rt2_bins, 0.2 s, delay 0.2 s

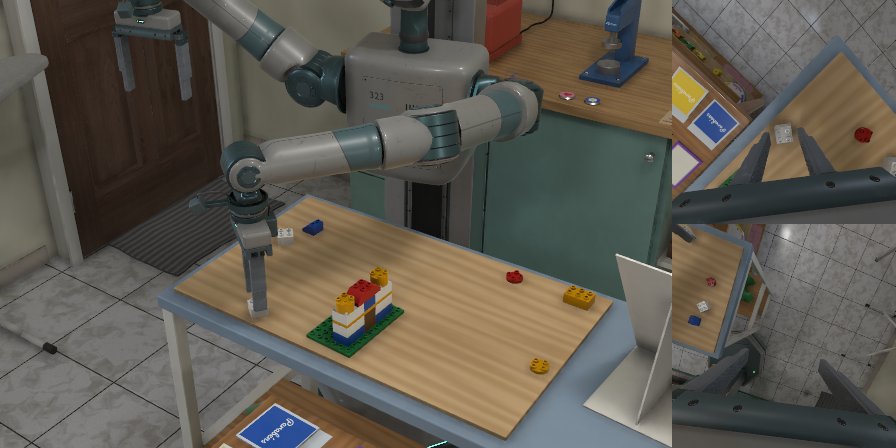R 420 -432 270, 0 0 -100, 0 -100 0, 128. L 723 -57 48, 0 0 -100, -76 -65 0, 50. Base. Camera 1887 648 1009, -78 -36 -52, -41 91 -3

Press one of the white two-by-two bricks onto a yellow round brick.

0 128 128 128 128 128 128 0 128 128 125 128 128 128 155 128 128 128
